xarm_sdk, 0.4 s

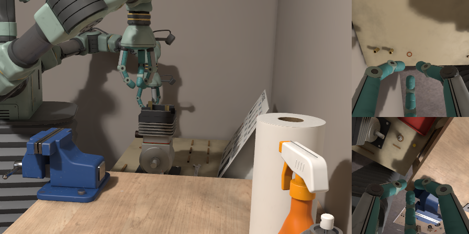R 399 -214 349, 0 0 -100, -25 -97 0, 16, tips 0 -16 147, 14 9 147, -14 8 146. L 491 363 170, 0 0 -100, 24 -97 0, 24, tips 0 20 146, 18 -10 147, -17 -10 146. Base. Camera 314 -1334 494, 16 97 -21, 99 -16 3
right.set_servo_cartesian([399.4, -214.2, 349.0, -179.9, 0.2, -14.7])
right.set_gripper_position(98)
right.move_thumb(0.0, -16.3, 146.6)
right.move_index(14.0, 8.7, 146.7)
right.move_middle(-13.6, 7.9, 146.3)
left.set_servo_cartesian([491.2, 362.7, 170.2, 179.8, 0.0, 14.1])
left.set_gripper_position(145)
left.move_thumb(0.0, 20.3, 146.4)
left.move_index(17.5, -10.0, 146.6)
left.move_middle(-17.3, -9.9, 146.3)
base.move(0.0, 0.0, 0.0)

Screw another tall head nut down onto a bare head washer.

right.set_servo_cartesian([399.4, -213.9, 349.0, -179.8, 0.3, -14.7])
right.set_gripper_position(97)
right.move_thumb(0.0, -16.4, 146.6)
right.move_middle(-13.8, 7.8, 146.3)
left.set_servo_cartesian([499.5, 435.5, 76.9, 180.2, -0.2, 14.8])
left.set_gripper_position(144)
left.move_thumb(0.0, 20.4, 146.4)
left.move_index(17.0, -10.0, 146.7)
left.move_middle(-17.3, -10.0, 146.2)
base.move(-0.1, -0.1, 0.0)
